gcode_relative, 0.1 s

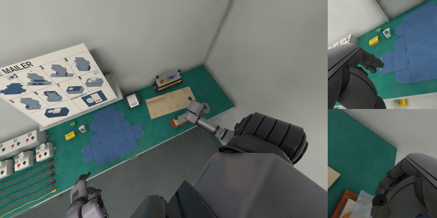R 191 -462 911, 1 0 -100, -49 -87 -1, 17, tips 15 29 124, 22 61 125, 5 62 126, -12 42 56, -28 40 51. L 381 347 1005, 0 0 -100, -100 0 0, 96, tips 15 12 123, 26 -105 124, 5 -106 125, -16 -106 122, -40 -102 103. Base. Camera 198 -42 1729, 24 -27 -93, -74 -67 0

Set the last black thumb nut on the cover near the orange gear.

T1 G91 G1 X-0.5 Y0.3 Z0.0 A0.0 B0.1 C-3.1 S3.4
T1 M100 (thumb) -1.0 -7.1 2.0
T1 M100 (index) 0.0 3.5 1.0
T1 M100 (middle) 0.0 4.0 1.5
